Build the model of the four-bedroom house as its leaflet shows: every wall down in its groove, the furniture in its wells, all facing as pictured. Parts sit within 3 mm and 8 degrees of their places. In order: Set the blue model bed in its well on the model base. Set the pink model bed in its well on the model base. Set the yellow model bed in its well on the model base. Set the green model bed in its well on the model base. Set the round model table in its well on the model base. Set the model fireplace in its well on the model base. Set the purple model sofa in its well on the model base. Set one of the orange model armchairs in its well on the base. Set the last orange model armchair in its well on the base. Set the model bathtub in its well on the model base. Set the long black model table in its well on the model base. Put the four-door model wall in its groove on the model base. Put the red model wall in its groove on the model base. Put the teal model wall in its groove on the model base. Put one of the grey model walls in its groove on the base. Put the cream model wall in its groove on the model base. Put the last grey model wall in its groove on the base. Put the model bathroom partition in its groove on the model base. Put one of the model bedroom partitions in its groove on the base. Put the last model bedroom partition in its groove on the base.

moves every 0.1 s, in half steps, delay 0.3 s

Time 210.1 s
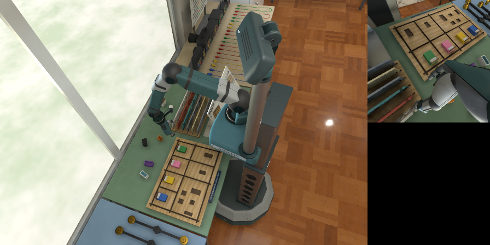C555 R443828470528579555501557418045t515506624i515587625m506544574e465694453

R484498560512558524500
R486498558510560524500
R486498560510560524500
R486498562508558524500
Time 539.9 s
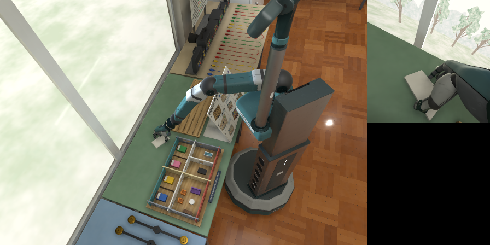C555 R418852463489596474408500540047t516505624i515589625m506544572e507733465

R499500496522470496500t501500500m500500501
R499500496520470497500t500499500m500500502
R499500496522470499500
R499498496521470501500
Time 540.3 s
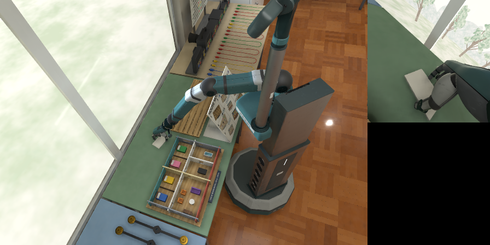C555 R418852463498599490402500518046t516506624i515588625m506544570e507734464

R501498494521470501500t499499500m500500501
R501500494521470501500
R502500496521470504500m500500501
R504500495522470506500
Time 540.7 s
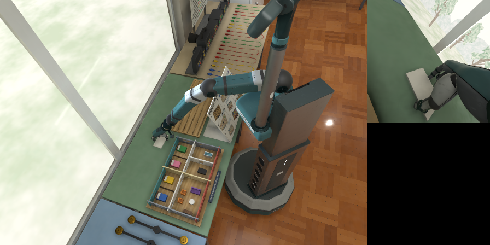C555 R418852462500600505400500496047t516505624i515589625m506544571e507734463

R504500495522470506500
R504502495523470507500
R503502498522474509500
R503500500508492504500
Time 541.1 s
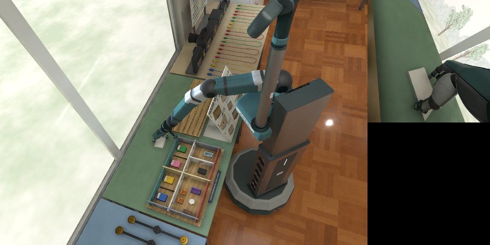C555 R418852462494598521404500474048t515504624i515589625m506544572e507734461

R498496501493510498500m500500501
R497490502485520494500
R498484504482524493500t500499500i500501500m500500502
R498478504481526495500m500500501
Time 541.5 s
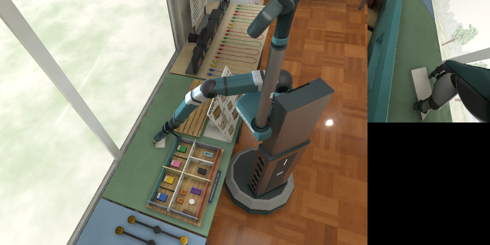C555 R418852462485594532409500458048t515504624i515589625m506544573e507733460

R500484503488516497500
R500494500496506498500
hold
hold
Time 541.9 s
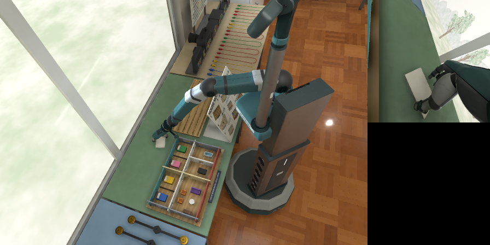C555 R418849462494598521404499474048t515504624i515590625m506544574e507731461

R501496502494508499500i500499499
R500494503489516499500t500504495i500495493
R498492504483522498500t500505492i500495492
R498490504480526497500i500496492
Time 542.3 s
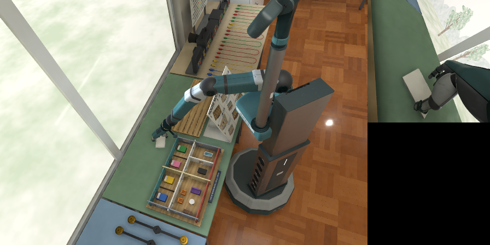C555 R418848462495598519403500476049t515503624i515590625m506544574e507730462

R500490503482526499500t500504492i500497493
R500492503484524499500t500503499i500498500
R500494503487518500500t500509498i500493499m500500497
R500496503492512499500t500501497i500500498m500500501
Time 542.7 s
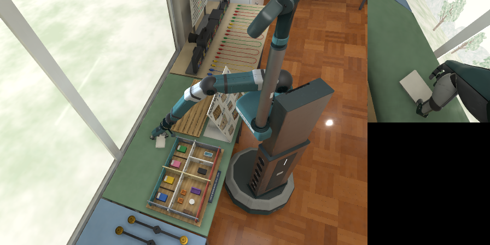C555 R418847462499600509400499491040t515509618i515584617m506544574e507729462

R501498502496506498500i500501497m500500501
hold
hold
hold
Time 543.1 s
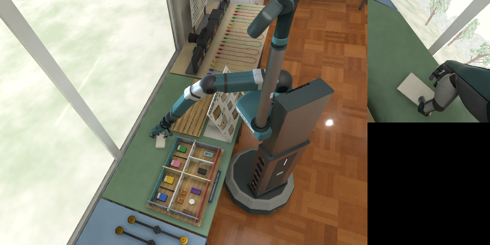C555 R418845462500600499400500505031t515515614i515579615m506544573e507728463

hold
Rt500496506i500504506
hold
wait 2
Rt500499501
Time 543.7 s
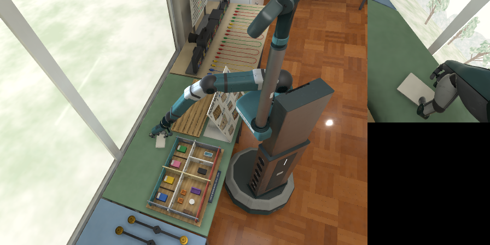C555 R418845462500600498400500506038t515511613i515583614m506544575e507728463

hold
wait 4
R501514502
R500528503501498502500
R500528503503498500500
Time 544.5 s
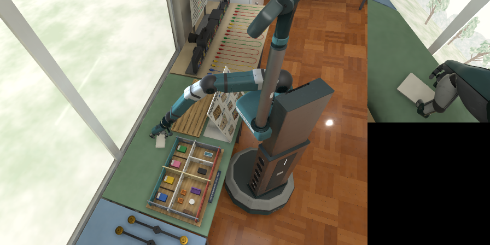C555 R418845462500600498400500506043t515507618i515586619m506544575e507728463

R501520502
R501514502
R501512502
R500510500
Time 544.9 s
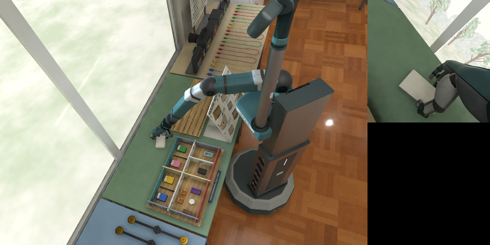C555 R418850463500600499400500505043t515507618i515586619m506544575e507732463

R500510500
hold
hold
hold
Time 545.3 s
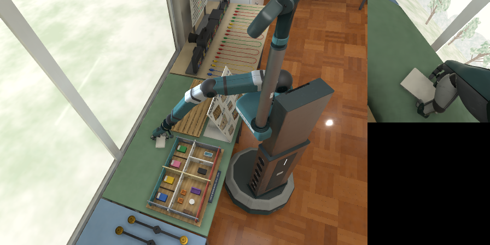C555 R418853463500600499400500505043t515507618i515586619m506544575e507735463

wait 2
R500504500t500505493i500495492
Rt500506492
R500504500t500505494i500497496
R499502498t500501503i500500504m500500499
R499502498t500505500i501495500m500500497
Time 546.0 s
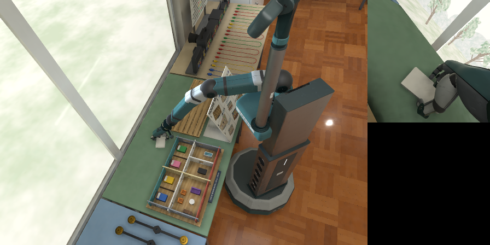C555 R418854463500600499400500505039t515510615i515583615m506544575e507736463

R502504499i501494498
Rm500500497
R500506500m500500497
Rt500506499m500500497
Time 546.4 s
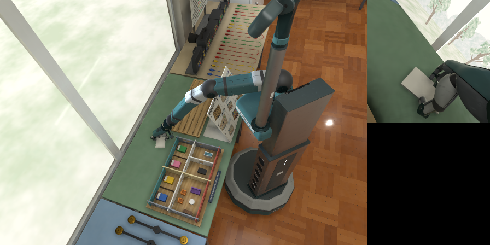C555 R418854463500600499400500505035t515513613i515580614m506544573e507737463

Rt500507499i500493498m500500497
Rm500500497
hold
Rt501507500i501494499m500500497
Rt501506500m500500497
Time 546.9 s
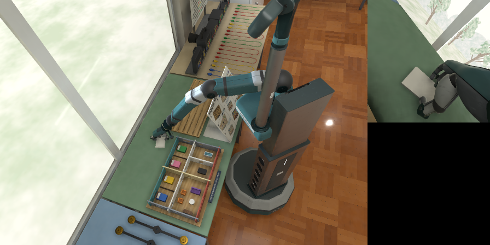C555 R418854463500600499400500505035t515512611i515581612m506544568e507737463

hold
R500498500i501495499m500501498
R500492500
R500486500m500501499
R501486502
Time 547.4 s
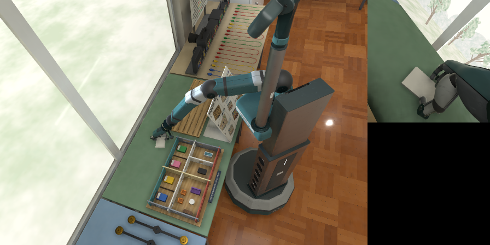C555 R418854463500600499400500505035t515512611i515581612m506544564e507737463

R501492502
R500496500
hold
hold
